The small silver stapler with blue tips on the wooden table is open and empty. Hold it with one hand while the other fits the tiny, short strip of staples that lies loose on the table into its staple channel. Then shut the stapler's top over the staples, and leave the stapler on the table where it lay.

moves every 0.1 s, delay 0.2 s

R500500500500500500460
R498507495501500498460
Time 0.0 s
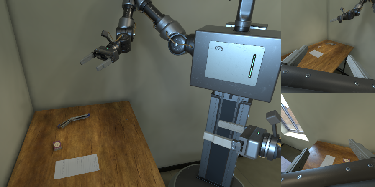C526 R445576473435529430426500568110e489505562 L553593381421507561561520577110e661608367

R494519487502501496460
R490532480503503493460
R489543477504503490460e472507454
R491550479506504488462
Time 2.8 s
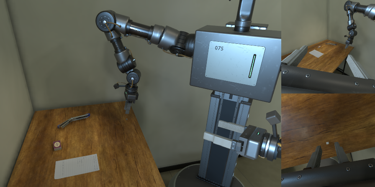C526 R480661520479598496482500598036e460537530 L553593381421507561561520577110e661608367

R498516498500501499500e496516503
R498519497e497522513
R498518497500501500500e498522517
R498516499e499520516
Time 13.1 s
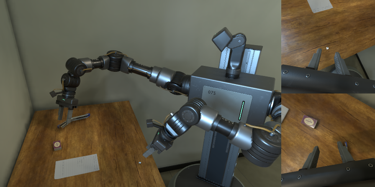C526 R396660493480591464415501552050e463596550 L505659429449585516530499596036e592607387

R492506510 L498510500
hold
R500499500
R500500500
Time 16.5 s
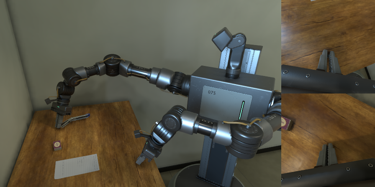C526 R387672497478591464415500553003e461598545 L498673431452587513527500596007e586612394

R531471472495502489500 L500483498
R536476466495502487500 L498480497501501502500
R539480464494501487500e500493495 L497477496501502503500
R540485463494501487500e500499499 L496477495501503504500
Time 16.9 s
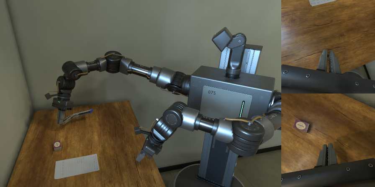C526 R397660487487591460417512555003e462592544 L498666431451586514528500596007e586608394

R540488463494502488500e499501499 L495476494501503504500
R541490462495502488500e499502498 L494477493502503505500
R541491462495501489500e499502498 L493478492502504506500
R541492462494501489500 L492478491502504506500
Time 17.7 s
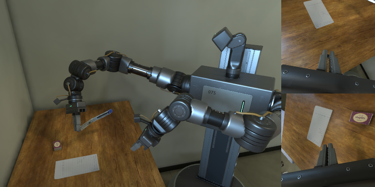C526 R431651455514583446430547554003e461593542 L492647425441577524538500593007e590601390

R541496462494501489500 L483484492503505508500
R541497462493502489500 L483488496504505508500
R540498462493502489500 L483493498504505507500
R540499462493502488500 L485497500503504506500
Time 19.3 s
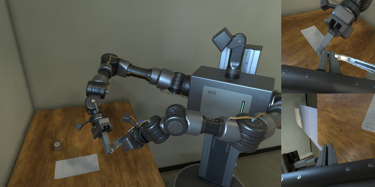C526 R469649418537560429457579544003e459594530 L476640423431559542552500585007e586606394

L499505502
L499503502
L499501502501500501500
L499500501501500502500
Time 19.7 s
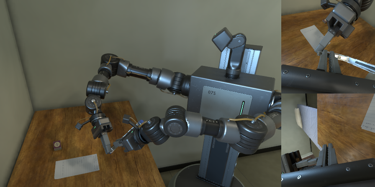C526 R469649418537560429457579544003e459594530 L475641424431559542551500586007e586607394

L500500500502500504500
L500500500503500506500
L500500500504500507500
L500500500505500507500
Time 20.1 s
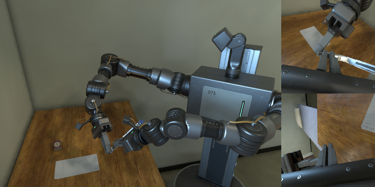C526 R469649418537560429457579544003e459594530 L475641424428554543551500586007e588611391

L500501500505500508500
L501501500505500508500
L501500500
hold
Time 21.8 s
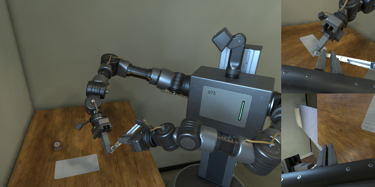C526 R469649418537560429457579544003e459594530 L485633426422542546551500586013e599616380

L536481535498501497500
L533489541
L523503544
L512514542
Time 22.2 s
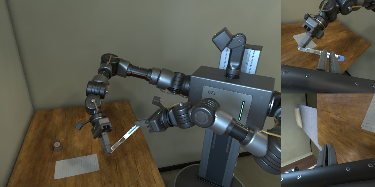C526 R469649418537560429457579544003e459594530 L501623440424546545551500586000e603610377

L499520529
L490520514
L492513505
hold
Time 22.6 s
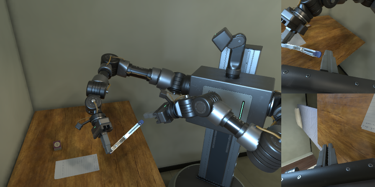C526 R469649419537560429457579544003e459594530 L504629455424546545551500586000e597615381

L500500500
hold
L500499498
L498494488500500499500
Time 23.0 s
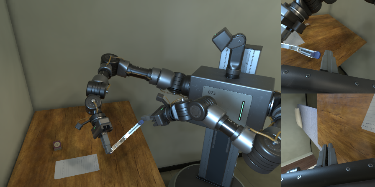C526 R469649418537560429457579544003e459594530 L502632456424546545551500586000e597616381

L496488477500499499500
L494484468
L491485462
L487489461
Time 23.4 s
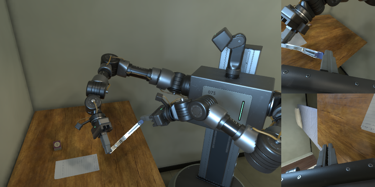C526 R469649418537560429456579543003e459594530 L501628449424547545551499586000e600612379

L484493461
L480499463
L476506466
L472513471
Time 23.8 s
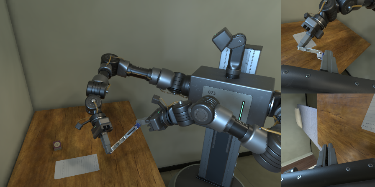C526 R469649418537560429457579544003e459594530 L495624432424547545551500586000e602609378

L471518477
L474520484
L478519491
L484515496
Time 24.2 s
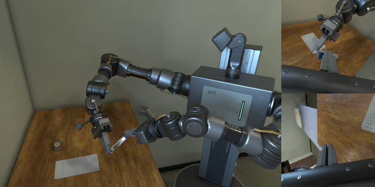C526 R469649418537560429457579544003e459594530 L483630421424547545551499586000e596610383

L489511498
L493509500
L494508500
L496504500
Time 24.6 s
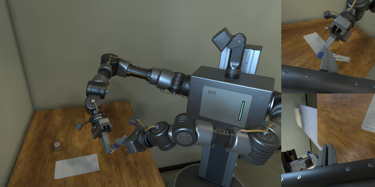C526 R469649418537560429457579544003e459594530 L477636419424547545551499586000e592612387

hold
hold
hold
L508488495
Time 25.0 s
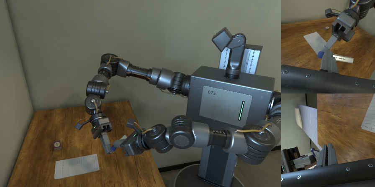C526 R469649418537560429457579544003e459594530 L475638419424547545551500586000e591612388

R498499501 L518477489500499499500
R489499510502499504500 L529474481500492495500
R478499522504499508500 L538479475499485489500
R468500533506498511500 L542484472498480486500
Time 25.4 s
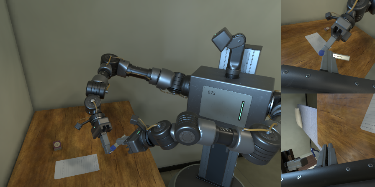C526 R467649420536561430455577544003e459593531 L482631414423550541546498589000e597608382

R461501539507498512500 L541489472498478485500e520474488
R458502540508498512500 L533493476499482487500e514477494
R457503541507498511500 L525495482499487490500e509480498
R457503541507498511500 L514498490499493494500e504489500
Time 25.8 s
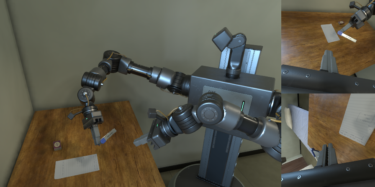C526 R451649436527573437441564549003e461590538 L499625403426565518518494598000e606598376

R458504541507499511500
R458505540507499511500 L500501500500499499500
R457506540506498511500
R457506541506498512500e502497503
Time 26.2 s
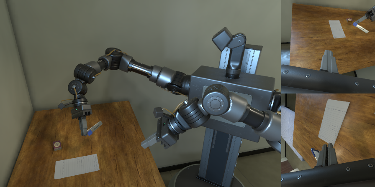C526 R433651454516581444431550553003e463588543 L502625400429569512511494599000e607595376

R457508541506498512500e501499502
R457510541507498512500
R457511540507499512500
R457512540506499513500
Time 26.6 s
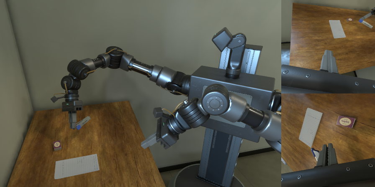C526 R414654471504587451422533554003e464587543 L502625400429569512511494599000e607595376

R457515540506498514500
R459521538507498514500
R462526536507498514500
R471527527505499511500
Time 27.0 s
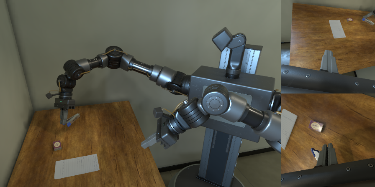C526 R396661488488590459417513554003e463588543 L502625400429569512511494599000e607595376

R481525518503500508500
R491519509
R497512503
R499505500
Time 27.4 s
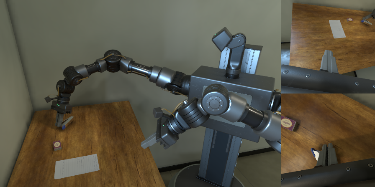C526 R388672496478590464415501553003e462594545 L502625400429569512511494599000e607595376

R500501500
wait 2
R500501500500500500510
R500501500500500500506
hold
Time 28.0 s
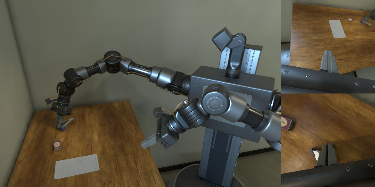C526 R387673496478590464415500553003e462594544 L502625400429569512511494599000e607595376

hold
hold
hold
R502493502 L500499500500500500540
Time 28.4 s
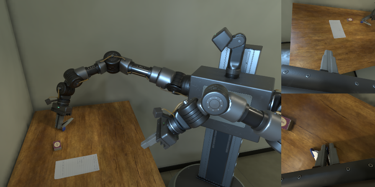C526 R387673496478590464415500553009e462595544 L502625400429569512511494599000e607595376

R505481507e504496510
R508468507
R510457502
R510457498501500500531 L501500500
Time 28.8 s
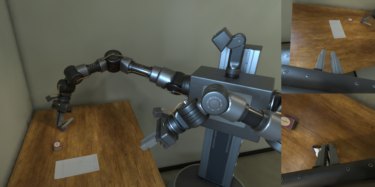C526 R389666498477590463415500553009e463592548 L502624400429569512511494599029e607595376

R509465497
R505478498
R502491499
L500500500
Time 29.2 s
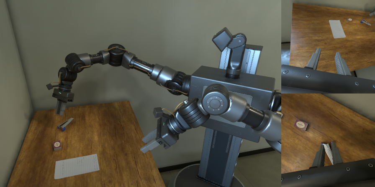C526 R392651498477590464415500553033e466584549 L502625400429569512511494599040e607595376

hold
hold
hold
hold
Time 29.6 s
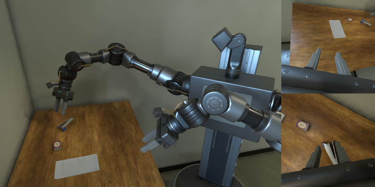C526 R392651497477591464415500553040e466584548 L502625400429569512511494599040e607595376

hold
hold
hold
hold
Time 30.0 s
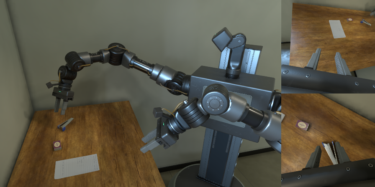C526 R392651497477591464415500553040e466584548 L502625400429569512511494599040e607595376

hold
hold
hold
hold
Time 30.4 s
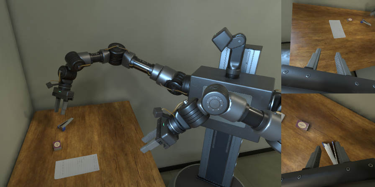C526 R392651497477591464415500553040e466584548 L502625400429569512511494599040e607595376

done
